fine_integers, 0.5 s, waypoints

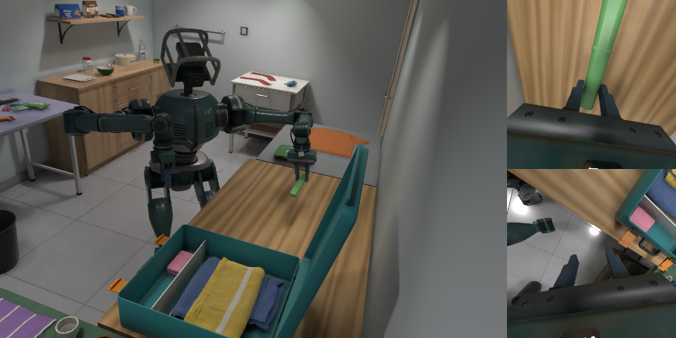R 430 -194 1003, 11 2 -99, 99 0 11, 50. L 456 365 947, 12 10 -99, -72 -67 -16, 29. Base. Camera 1570 -453 1646, -79 42 -45, 42 90 9
43047,-19421,100327,21659,21745,1436,5024,45597,36534,94744,-27457,11988,-1050,2882,0,0,0

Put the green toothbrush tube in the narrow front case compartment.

43049,-19437,100311,21659,21746,1438,5025,45028,16459,96057,-28534,12086,-502,2405,8,-14,0
